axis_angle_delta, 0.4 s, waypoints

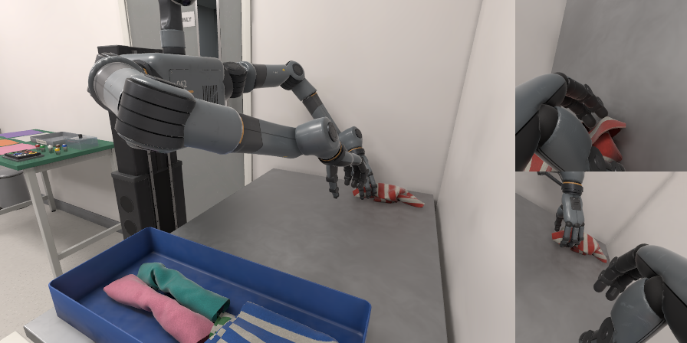R 522 104 970, 9 22 -97, 36 90 24, 49, tips 16 14 124, 26 79 125, 6 80 125, -16 80 121. L 527 458 827, 20 14 -97, -47 88 3, 56, tips 17 -11 124, 27 -83 125, 6 -83 125, -16 -83 121. Base. Camera 657 -636 1260, -45 83 -32, 88 48 0

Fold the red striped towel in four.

right position: 0.0 0.0 0.0; gripper: 5.0; thumb: 0.0 0.1 0.0; index: 0.0 0.0 0.0; middle: 0.0 0.0 0.0; ring: 0.0 0.0 0.0
left position: 0.2 0.0 0.1; gripper: 5.3; thumb: 0.0 -0.3 0.0; index: 0.0 0.1 0.0; middle: 0.0 0.2 0.0; ring: 0.0 0.4 0.0
base: 0.0 0.0 0.0
